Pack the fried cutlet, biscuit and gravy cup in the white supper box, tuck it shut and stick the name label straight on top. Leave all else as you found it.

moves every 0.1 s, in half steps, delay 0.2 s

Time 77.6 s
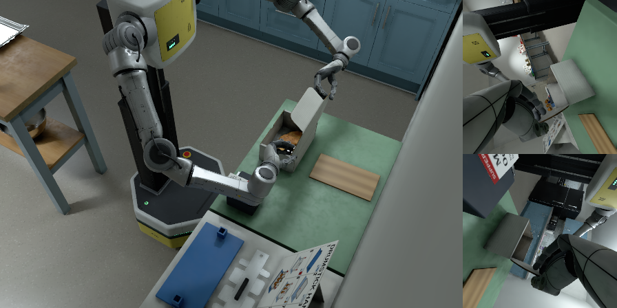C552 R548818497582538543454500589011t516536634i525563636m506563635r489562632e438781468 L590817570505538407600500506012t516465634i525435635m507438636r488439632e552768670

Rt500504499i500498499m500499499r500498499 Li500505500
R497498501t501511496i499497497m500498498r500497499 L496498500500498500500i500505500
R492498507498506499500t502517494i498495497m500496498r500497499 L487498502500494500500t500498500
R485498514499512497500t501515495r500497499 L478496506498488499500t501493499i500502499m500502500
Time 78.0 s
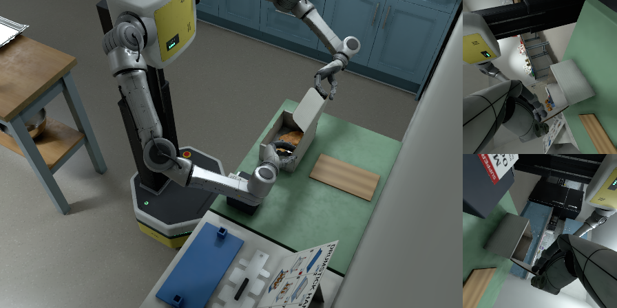C552 R548818497582538543454500589007t516536635i525557636m506560636r489559632e438781468 L590817570505538407600500506009t516466634i525440635m507441635r488440631e552768669

R476498521502516497500t501512496i499493497r500496498 L470496508497484498500t501488497i499503498m500503499r501501500
R473498526502520497500t500511496 L465496508496480500500t501485495i499505497m499504498e477504551
R473498531502526497500t500511497i499495498 L459498506496476500500t501488496r500502499
R474498536503528495500t500512497r500497499 L457498503494472499500t501489497i499506498m500505499
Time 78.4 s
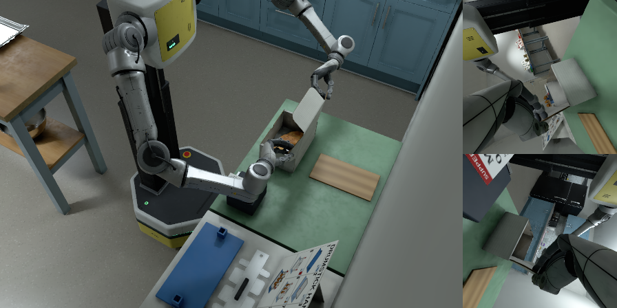C552 R545817500586536535462501593002t517540633i524557634m507559635r489558632e428784467 L586817571514536408599500515002t517462634i524444634m507442635r489441631e548768680

R476500542503530495500t500512496r500498499 L453498498494470499500t500489497
R479500544501532494500t500512496m500498499 L450498494494468499500t500489497
R483502546501532494500t500512496i500495499m500497499r500498499 L449500489495468497500t500488496
R486502548501532494500t500511496 L452502484495468497500t500488496i499506498m499504498
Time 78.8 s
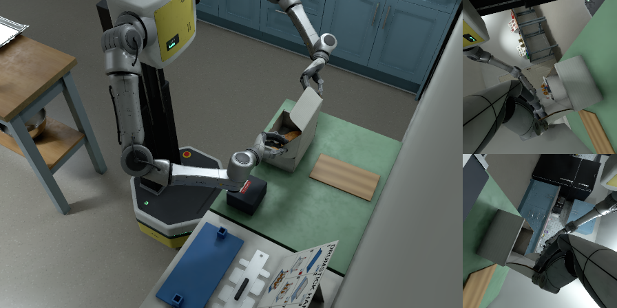C552 R541817507593534516483501599000t517541633i524556634m507558634r489557631e414789468 L578817571534534412593500536000t517461634i524445634m507444635r488442630e539772693

R492504549501532494500t500511496i499494498 L454504480495468497500t500488496
R496506546501532494500t499511496 L457504478495468497500t500489497
R500508548500532493500t499511496 L459506474493468496500t500489497
R504508549499530495500t499511496 L460508472493468496500t499489497
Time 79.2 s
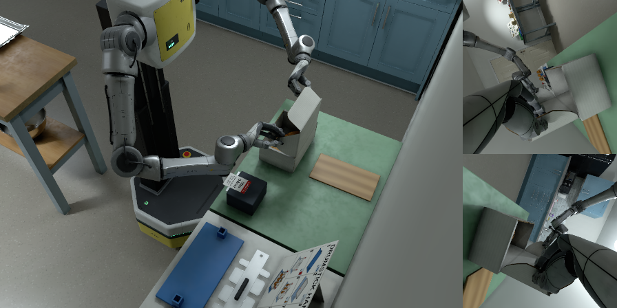C552 R539818515595530493508500600000t517542633i525556635m507557634r488556631e409794471 L569818568554530422582500557000t517460633i525445635m506445635r488442630e529781698

R505508547499528495500t499511496 L463508472494470494500t499489497i498507497
R503510539500524493500t499510497 L468510472494474494500t499489497
R493518528499514495500t499510497i499493497 L472516488496484495500t499490496
R482522519497506494500t499510497 L476522505496492495500t499490496i499509496
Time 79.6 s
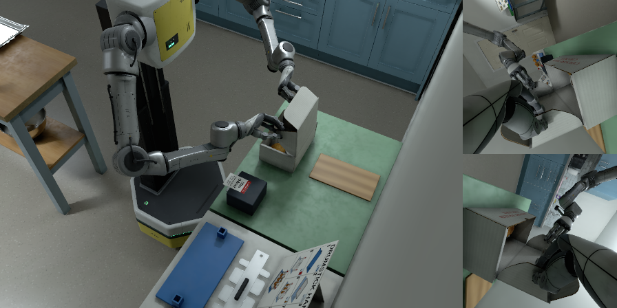C552 R540819523593526473528500596000t517542633i524557635m507557634r488556631e415790469 L563819564570526433569500572000t517459634i525444635m506445635r488442630e520793696

R477526512t499510497e469540533 L478526510496498495500t499490496
R479526509499500495500t498511496e464540534 L481526512496500495500t499490497
R479526504499498495500t498511496 L485528514498502496500t499489497i498508497
R480528502499496497500t498511496e466528527 L488528514498504496500t498489497
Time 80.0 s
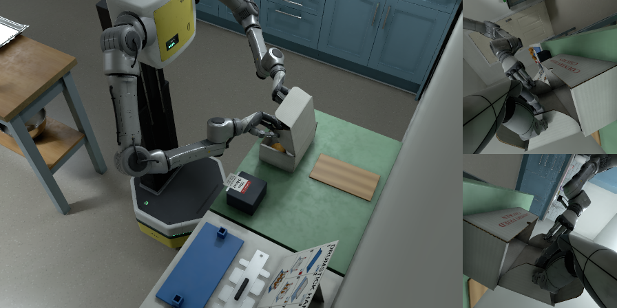C552 R537823527592521466535500594000t517542633i525557635m507557634r488556630e412796474 L558823564576522439563500578000t517460633i525444635m506445634r488442630e508803694

R479530500498496499500t498510496 L491530516t498489496m500502499
R483528497498496499500t498511496 L494528515498504499500t498489496
R490518497t498511496m499499499 L495518509t498489496
R496506500t498511496 Lt498489497m500503499
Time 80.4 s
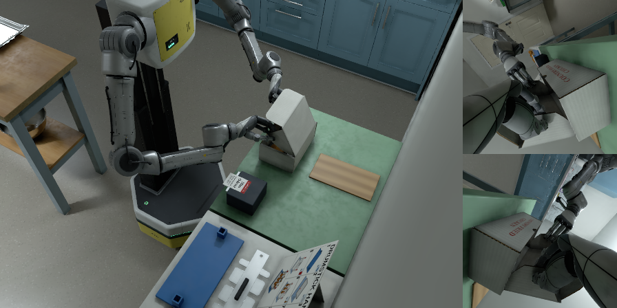C552 R533829527593518467533500594000t517542633i525557635m507557634r488556630e406801479 L556829567575518437564500577000t517460634i525445635m506445634r488442630e499807695

Rt498510497 Lt498489497
Rt498510497 Lt498489497
Rt497510497 Lt498492497i498505498m500502499
Rt497510497 Lt499497499i499502499m500501499
Rt497510496 L496498502t500501500i501500500m500499500
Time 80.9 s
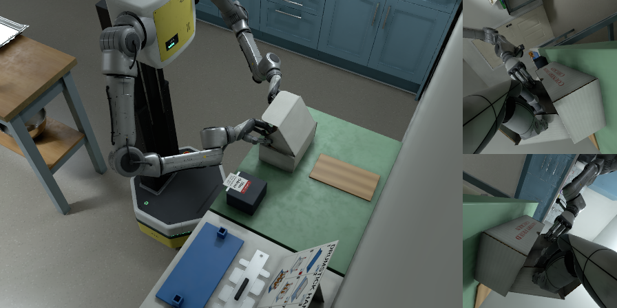C552 R532831527593518468532500595000t517542633i525557635m506557634r488556631e408798475 L555831568575518436565500576000t517460634i524445635m506445635r488442630e497808695

Rt497510496 L494498503i501499500r500499500
Rt497510496 L491498504m500499500r500498500
Rt497510496m500499500 L487498506t500500499i500498500m500498500
Rt497510496 L480498511t500502499i500496500m500497500r500496500
Rt496510497 L470498520t499506499i500491500m500491500r500493500
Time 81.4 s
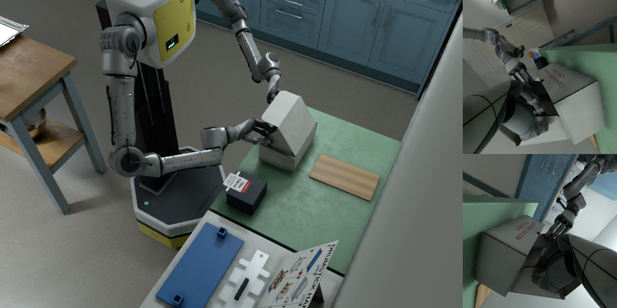C552 R532831527593518468532500595000t517542633i525557635m506557634r488556631e407798475 L554831569575518436565500576003t516463634i525443635m506443635r488441630e495808696

Rt496510497 L464496530500496504500t498510500i500487501m500487501r500490501
Rt496510497 L476492546497486517500t498512500i500486500m500486500r500488501
Rt496510496 L495490560495478532500t498511500i500488500m500488500r500488501
Rt496510496 L514488564495472541500t498510500i500489500m500489500r500488500
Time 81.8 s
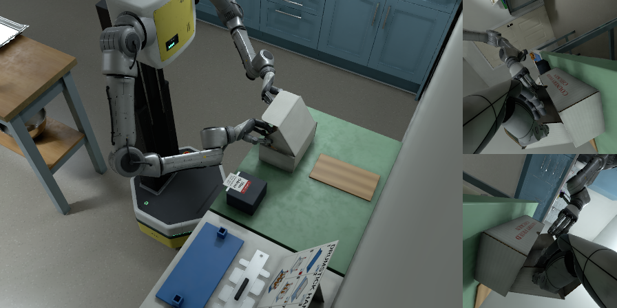C552 R532831527593518468532500595000t517542633i525557635m506557634r488556631e407798475 L548831574575520438563502577022t515471634i525432636m506432635r488432631e491807700

Rt496510496 L530484559494466545500t498510500i500489500m500489500r500489500
Rt496510497 L539478548495464548500t498510500i499489500m500489500r500489500
Rt495510497 L545470533492464549500t498510500i499489500m500489500r500489500
Rt495510497 L549458512492466549500t498511500i500489500m500489500r500489500
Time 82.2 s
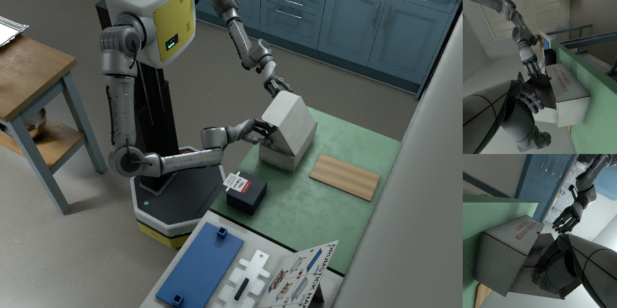C552 R532831527593518468532500595000t517542633i525557635m506557634r488556631e408798475 L553829587577543454541522589050t513484634i525417635m506417635r488416631e486803708

Rt495510496 L553446489492466549500t498511500i500489500m500489500r500490500
Rt495510496 L554432459492464549500t498511500i500490500m500489500r500490500
Rt495510496 L549424436491464548500t498510500i500490500m500490500r500490500
Rt495510497 L535420416492464546500t499509499i500490500m500490500r500490500
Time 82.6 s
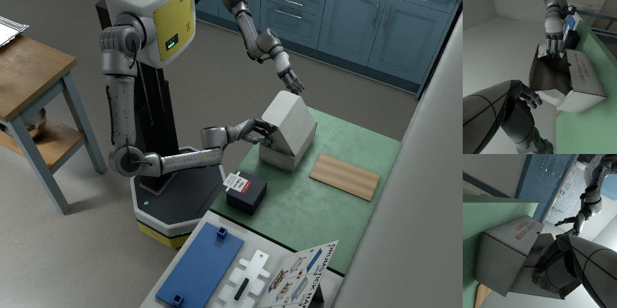C552 R532831527593518468532500595000t517542633i525557635m506557634r488556631e408798475 L563821589567568469506536593079t511498634i525403635m506403635r488402631e497797709

Rt495510497 L519424407492462546500t499505500
Rt495510497 L501436406493460544500t500501500
Rt495510496 L483448409493460544500t500498500
Rt495510496 L468458416494460543500
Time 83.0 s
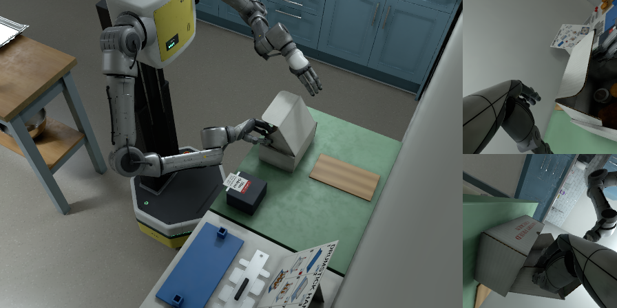C552 R532831527593518468532500595000t517542633i525557635m506557634r488556631e407798476 L569805570543588481462537585101t509509633i525391635m506391635r488391632e521802680

Rt494510496 L457468422494460543500
Rt495510497 L450482427495458541500
Rt495510497 L446492434497460540500
Rt495510497 L448506442498464536500
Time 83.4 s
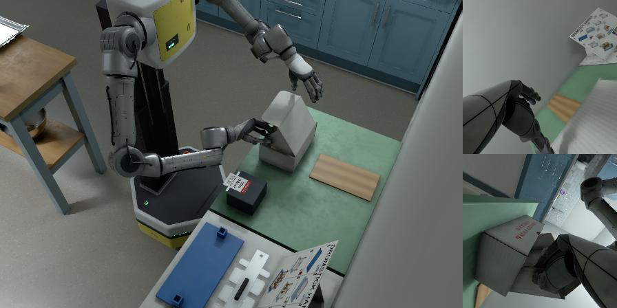C552 R532831527593518468532500595000t517542633i525557635m506557634r488556631e407798476 L562800555520597485433525570099t509507633i525391635m506391635r488391631e524807655

Rt495510496 L457520454496472530500
Rt495510496 L474532473499482518500
Rt495510496 L487538490500492507500
Rt495510497 L496526500499498502500
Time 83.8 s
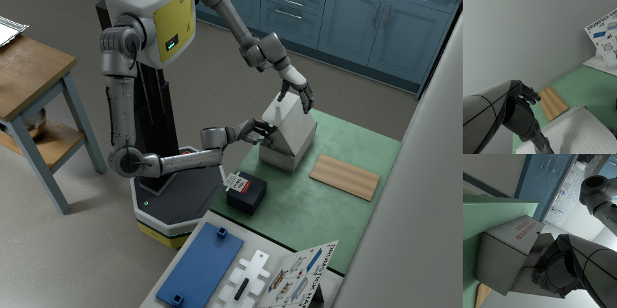C552 R532831527593518468532500595000t517542633i525557635m506557634r488557631e407798476 L551803543499599485414507551099t509506633i525391635m506391635r488391631e518810632

Rt495510497
Rt495510497
Rt495510496 Lt500500499
Rt495510496
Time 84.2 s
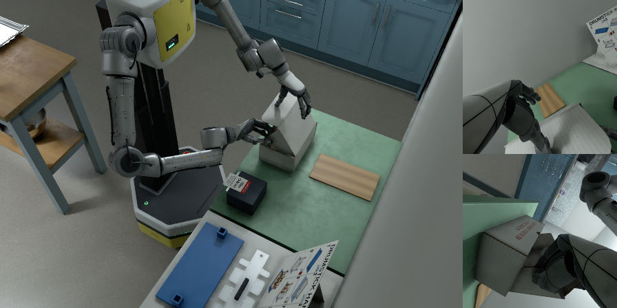C552 R532831527593518468532500595000t517541633i525557635m506557634r488557631e407798476 L550807542498599485413505549099t509507633i525391635m506391635r488391631e514812631

Rt495510496 Lt500504497
Rt495510497 Lt500502500
Rt495510497 Lt500500501
Rt495510497
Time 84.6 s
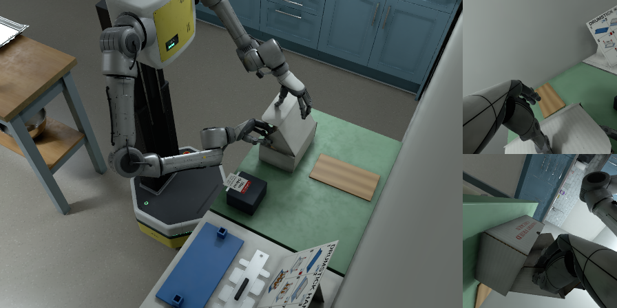C552 R532831527593518468532500595000t517541633i525557635m506557634r488557631e407798476 L550807542498599485413505549102t509509633i525391635m506391635r488391631e514812631

Rt495510496 Lt500498500
Rt495510496 L502498504
Rt495510496 L501498505
Rt495510497
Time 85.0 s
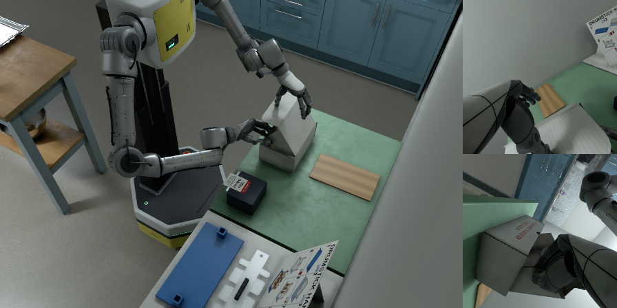C552 R532831527593518468532500595000t517542633i525557635m506557634r488557631e407798476 L550807542498599485413505549100t509507633i525391635m506391635r488391631e514812631

Rt495510497 L500500504
Rt495510497
Rt495510496
Rt497506498i499496499
R498498503t500501500i500499500m500499500r500499500
R497498505t500499500i500501500m500501500r500501500 L499502502
R494498506
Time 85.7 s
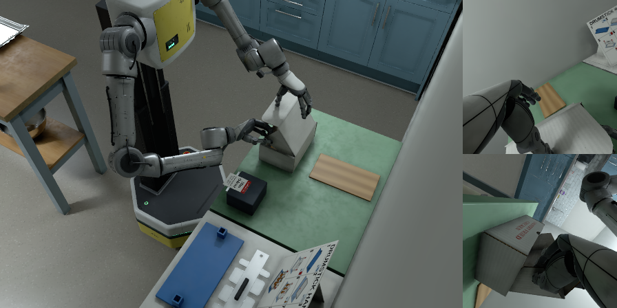C552 R532831527593518468532500595000t517541633i525557635m506557634r488557631e407798476 L551807543498599485413505549099t509506633i525391635m506391635r488391631e515812631

R491498508t500500499i500501500m500502500r500502500
R487498511t500500499i500502500m500502500r500502500
R478498515t499497500i500505500m500505500r500505500 Lt500500501
R464496518503500499500t499491500i500511500m500510500r500510500
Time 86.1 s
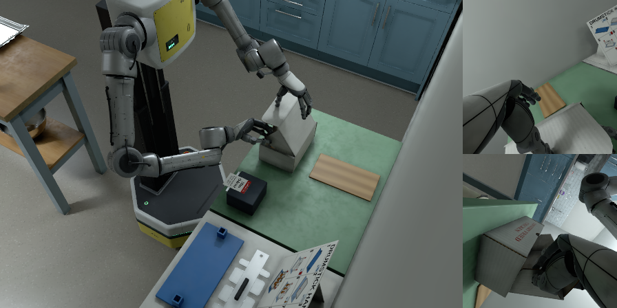C552 R531831527593518468532500595004t517539634i525558635m506559634r488558631e406799476 L551808543498599485413505549099t509507633i525391635m506391635r488391631e514812631

R451498513509504496500t498487500i500513500m500513501r500510500 L498498503
R441502498519512495500t498487500i500513500m500513501r500511500
R448502490524512495500i500510501m500510501r500512501
R471500495i500506500
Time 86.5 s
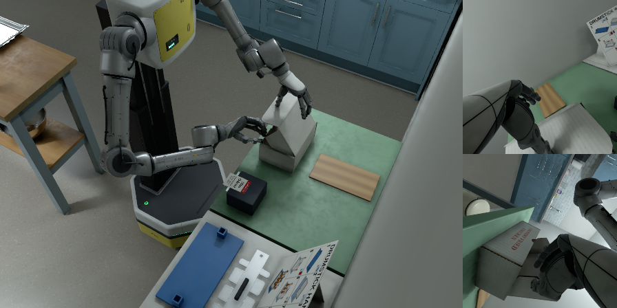C552 R522831530593518467534495594027t515528634i525570635m506571635r488569631e400799477 L551808543498599485413505549099t509506634i525391635m506391635r488391631e514812631

R494500499503502499500t500500501i500503500r500505500
hold
Lt500500499
R485500494508506498500 Lt500498500i500503500m500504500r500503500
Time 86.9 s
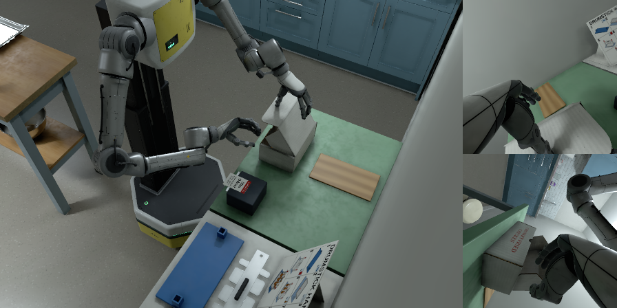C552 R517832528591520465538486591040t514522634i525578635m506578636r488579631e395797475 L551808543498599485413505549099t509507634i525391635m506391635r488391631e514812631

R455504474529516494500 Lt501495500i500507500m500507500r500506500
R433508456544522491500 L495502504t501492500i500509500m500510500r500509500
R426510448550526490500 L493512505t502489500i500509500m500510500r500510500
R428512444552528491500 L492520507t502489500i500510500m500511500r500510500
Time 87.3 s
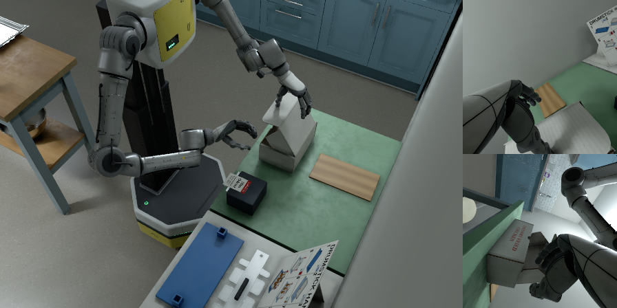C552 R511833524589523461545473585039t514523634i525578635m506578636r488579631e391796475 L551808543498599485413505549091t510504634i525397636m506397635r488396631e514812631

R431512444552528491500 L492524507t502488500i500510500m500511500r500510500
R434514443550528490500 L494524506t502488500i500511499m500511500r500511500
R436514442547528490500 L497524505t502488501i500510500m500510501r500511500
R443514451547526490500 L499522502t502488500i500510500m500510500r500511500
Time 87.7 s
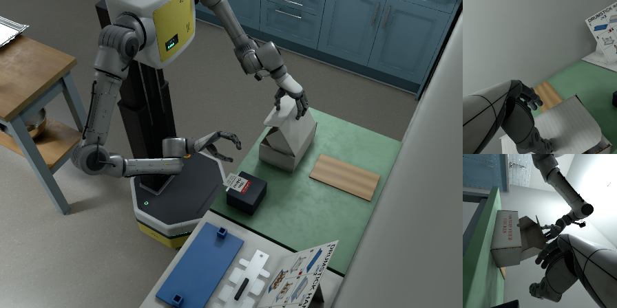C552 R494837510582535455557438554039t514523634i525578635m506578636r488579631e377791475 L549813544498599486413505549062t512490634i525412635m506413635r488411631e511814634

R455514474546526488500 L499522502t501495500i500505500m500505500r500505500
R462510490547526486500 L500522500498500499500t499503500i500505500m500500499r500505500
R464504495547526486500m501500500 L502520501498500496500t500497500i500501500m500501500r500501500
R465502493549528487500 L501514503494500490500t501490499i500502500m500502500
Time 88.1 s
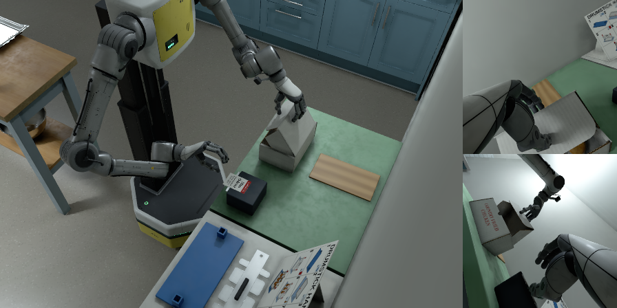C552 R484840503577544455558422523039t514523634i525578635m506578636r488579631e370791478 L549816544498599485413505549050t513486634i525420635m506419635r488420632e510815636

R469506489549528487500 L500510504489500482500t501489499r500501500
R486510485539522488500 L498506503487500479500t500492499i500503499e482510538
R509516480523514492500 L498506503487500479500t500495500m500502500r500502499
R522516483511508497500 L498506503488500481500t499496500r500503499
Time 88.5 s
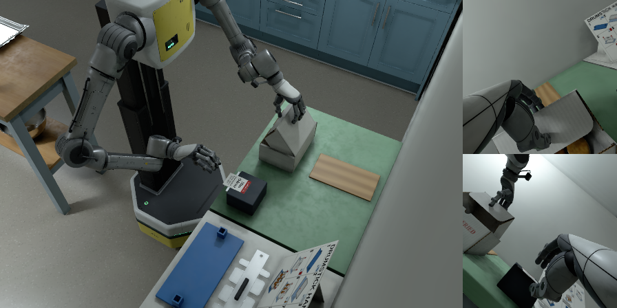C552 R477841501574553458551416482039t514523635i525578635m507578636r488579631e363794485 L549819544507598480414516549045t513483634i525422635m506420635r488421632e507817640

L498506503490500485500t499497500i500502500r500501500
L495504504492500486500t499498500
L495504504493500489500t499498500
L492508507493500489500t500494500i500504500m500503500r500501500
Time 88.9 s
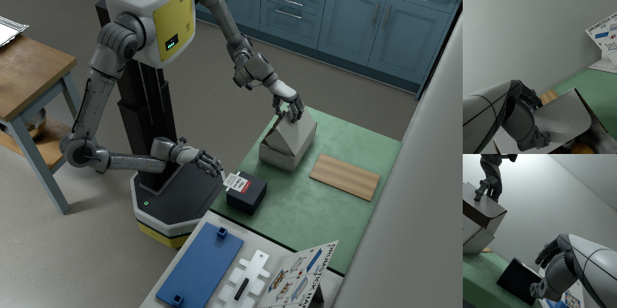C552 R480844497573555459548416473039t514523635i525578635m507578636r488579631e365797487 L549820544520594473417531547042t513481634i525424635m506422635r489423631e503819647

L485514510492500486500t500494500
L480522514490500485500t500494499i500505499m500504499
L477528516489500482500t500493499i499505499m500504499
L477530516489500480500t500494499
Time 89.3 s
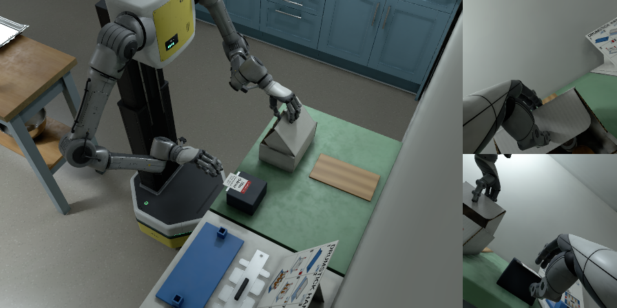C552 R480844498573555459548416473039t514523635i525578635m507578636r488579631e365797487 L547821545528591469420540545040t514480634i525424635m506423636r489423631e499820651

L480532514489500480500t500494499
L483530513489500482500e464506534
L484528512490500485500
L489522507493500489500
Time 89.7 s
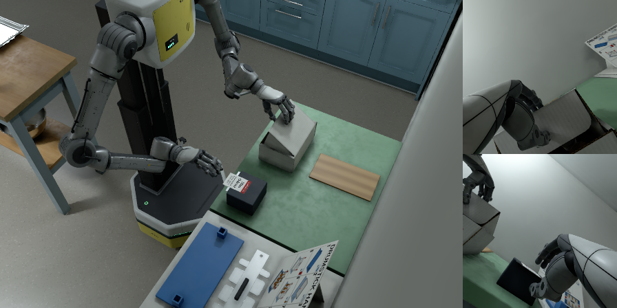C552 R479844498573555459548416473039t514523635i525578635m507578636r488579631e365797487 L543828547541582461428555541039t514479634i525424635m507423635r489423631e487823660

L494514506
L498504503
hold
hold
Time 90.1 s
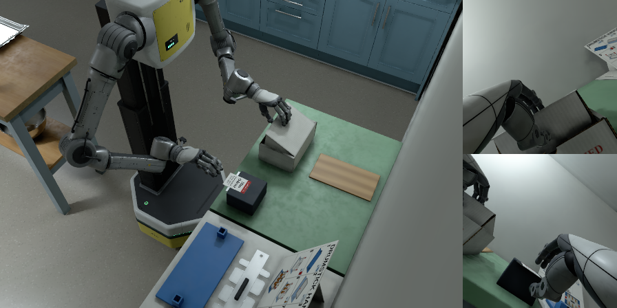C552 R480844498573555459548416473039t514523635i525578635m507578636r488579631e365797487 L542831548545579459431560539039t514479634i524425635m507423635r489423631e484824663

hold
Lt500494499i500505499m500504499r500501500
R502498504 Lt500494499
Lt500494499
Lt500494499
Lt500494499
Lt500494499r500501500
R499500502t500503500i500499500m500498500r500499500 Lt500495499i500504499m500503499
R508500498t501506500i500496500m500494500r500495500 L496498502506500506500t500498500i500501500m500501500
R521500491t501506500i500496500 L493498500512498511500t500501500i500499500m500499500r500499500
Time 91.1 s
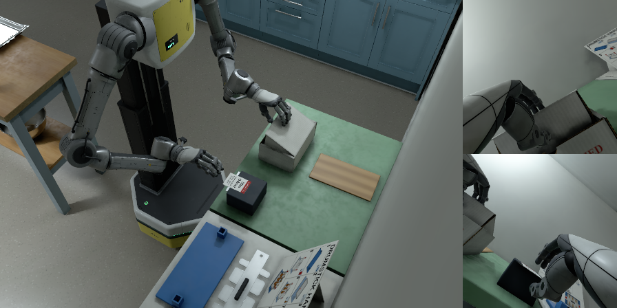C552 R480844498573555459548416473039t514523635i525578635m507578636r488579631e365797488 L542831548545579459431560539039t514479634i525425635m507423635r489423631e484824663

R528500488t501505500i500496500m500494500r500495500 L490500501514498515500
R529500487t501505500i500496500m500494500r500495500 L489504503513498517500r500499500
R530500485t501505500i500496500m500494500r500495500 L487510506511500518500t500499500i500500499m500501500r500499500
R527498486t501505500i500495500m500494500r500495500 L486516508509500517500t500502500i500498500m500499500r500497500
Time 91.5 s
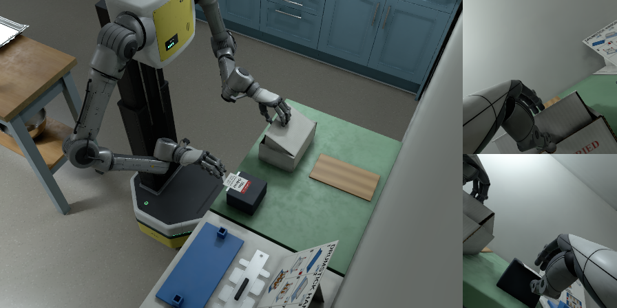C552 R484844496573555459548416473028t515530635i525574635m507572636r488574631e368799487 L541831548540585465426552542045t513483634i525422635m507420636r488422632e485824660

R526496487t501505500i500495500m500494500r500495500 L485520510508500514500t499506500i500492500m500494499r500492500
R522496490t501505500i500495500m500494500r500495500 L488522509506500510500t499507500i500489500m500491498r500490500
R515496495t501505500i500495500m500494500r500495500 L492524507503500506500t499504500i500492500
R504494500t501505500i500495500m500494500r500495500 L494524506t500501500m500496499e500498507
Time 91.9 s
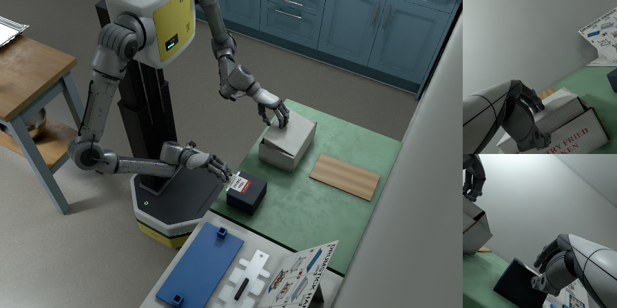C552 R490845492573555459548416473015t516536635i525568635m507564636r488568631e372800486 L538835549530591471421540546050t513484634i525419635m507415636r488418632e485824658

R499494502t501505500i500495500m500494499r500495500 L495520504m500499500
R499496502t501505500i500495500m500498499r500495500 L498516503m500500501
Rt500500499i500495500r500495500 L501510503m500502501
Rt500499499i500495500r500496500 L502506501
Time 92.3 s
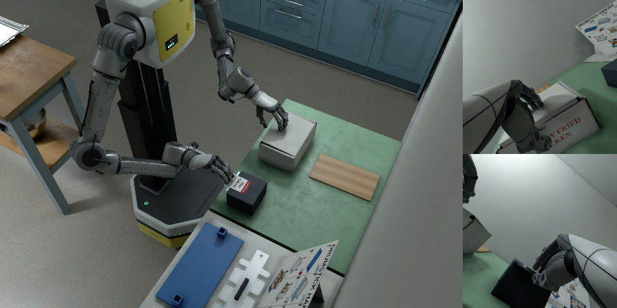C552 R492844491573555459548416473003t517541635i525562635m507558636r488561631e373800486 L536840550527592472420538546061t512487634i525412635m507408634r488411632e484824659

Rt501505499i500499499m499497499r500495500 Lm500503501
Rt501513497i499497498m499496499r500496500
Rt502520494i498494497m499494498r500497499 Lm499503501
Rt502519493i498493497m500493497r500495498
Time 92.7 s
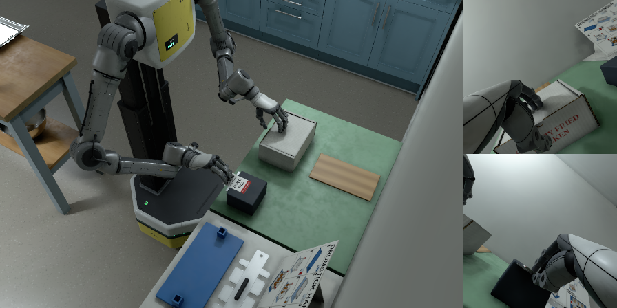C552 R492844491573555459548416473000t517541634i525557636m507558636r488555632e373800486 L536841550527592472420538546061t512487634i525412635m507409635r488411632e484824660

Rt502518493
R501496503t502518493i499493497r501494497 L501484503500502500500m500504500
R501494503t501517493 L504464505497504501500
R501488503t501517494 L517450503489514498500m500501499
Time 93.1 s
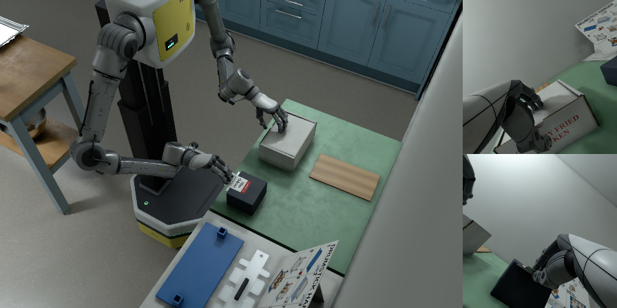C552 R492844491573554459548416474000t517544634i524557635m507558636r488556632e373800486 L536841550527592472420538546060t512487634i525412635m506410636r488411632e484824659

R502480501t501517494r500495498 L531450502480528498500m500499499
R504470500t501516494r500497499 L549458499476540498500e591460567
R509462501t501516494i499492497m499493496r499500500 L566468494476548498500e618440568
R511454497t500515494 L580482486483554502500m500499500e646414555
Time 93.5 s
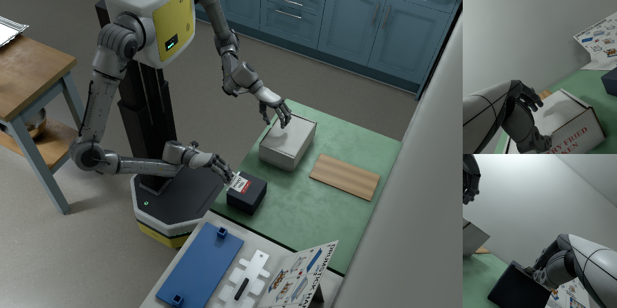C552 R492841491573555459548416473000t518545634i524557635m507557636r489552630e372799485 L540833549525590463426542552059t512487634i525412635m506413635r488411632e491822664

R509448496t500515494 L589490478491556504500e668386533
R504442498t500515494 L588492475498556503500e681356508
R500440500t500515494r501500500 L580490477504556500500
R504446509t500515494 L556478486511552493500
